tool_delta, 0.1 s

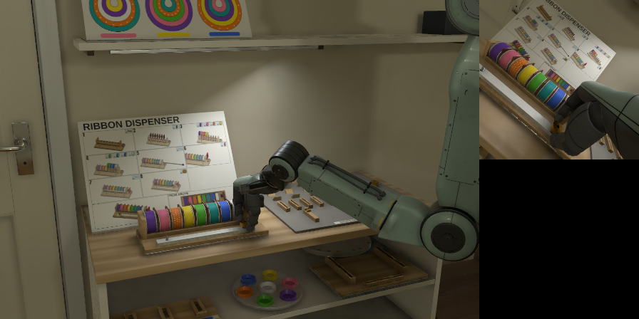R 14 499 1159, -9 98 19, -44 -21 87, 9, tips 16 36 149, 22 75 150, 8 53 84, -13 50 75. Base. Camera 542, 0 28 96, 100 0 0

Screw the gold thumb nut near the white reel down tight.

R501500500500500500503t503497500i498503500m500500500r500500500 B500500500
